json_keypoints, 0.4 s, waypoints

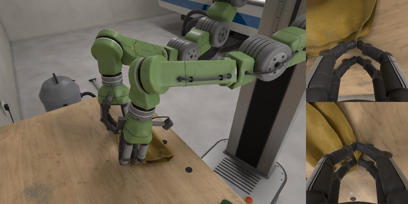R 664 -214 901, 10 9 -99, 67 -74 0, 0, tips 19 -4 147, 18 4 147, -18 9 147, -18 -6 147. L 723 -87 903, 23 -14 -96, 52 85 0, 0, tips 18 5 148, 18 -8 147, -18 -5 147, -18 4 148. Camera 943 247 1364, -56 -59 -58, -71 70 -3
{"right": {"points": [651.9, -225.3, 1020.1, 657.2, -206.5, 901.3, 670.7, -221.3, 901.2], "thumb": [18.5, -3.8, 146.6], "index": [18.4, 4.2, 147.0], "middle": [-18.4, 8.9, 147.5], "ring": [-18.4, -6.5, 147.4]}, "left": {"points": [694.6, -69.3, 1018.2, 727.8, -78.0, 902.8, 717.3, -95.0, 902.8], "thumb": [18.2, 5.4, 147.8], "index": [18.4, -8.5, 147.4], "middle": [-18.4, -4.5, 147.4], "ring": [-18.4, 4.5, 147.8]}}

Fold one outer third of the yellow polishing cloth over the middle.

{"right": {"points": [651.7, -224.8, 1036.0, 657.0, -206.0, 917.1, 670.5, -220.8, 917.1], "thumb": [18.5, 18.4, 132.7], "index": [18.4, -28.4, 125.1], "middle": [-18.4, -24.1, 126.4], "ring": [-18.4, 26.5, 125.8]}, "left": {"points": [693.8, -69.0, 1033.7, 727.1, -78.0, 918.3, 716.6, -95.0, 918.4], "thumb": [18.1, -12.5, 138.8], "index": [18.4, 16.4, 135.0], "middle": [-18.4, 19.4, 134.5], "ring": [-18.4, -20.5, 133.9]}}
